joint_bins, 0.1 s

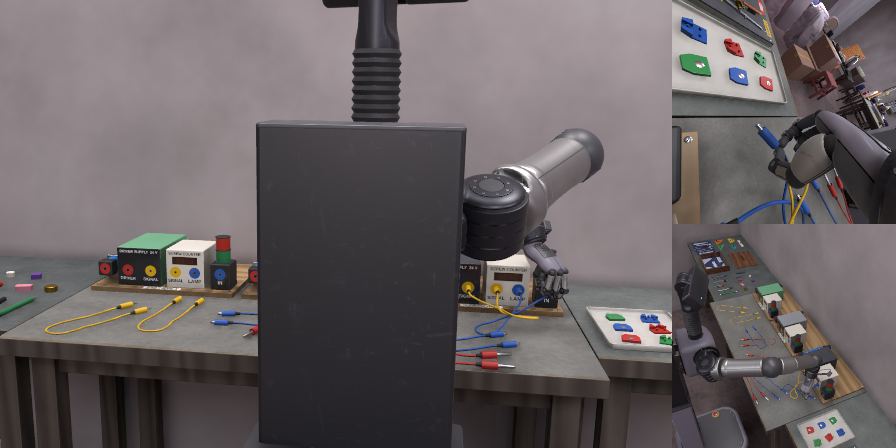R joints 112 36 36 71 112 94 -18, 495 -320 61, 4 3 -100, -79 -61 -5, 0, tips 14 30 90, 17 43 92, 6 38 53, -8 35 47. Torso joints 707. Base. Camera -897 -89 469, 97 14 -19, 15 -99 1

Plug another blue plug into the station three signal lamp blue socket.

130 129 125 137 109 115 108 0 128 130 127 128 127 127 128 128 128 128 128 128 128 128 128 128
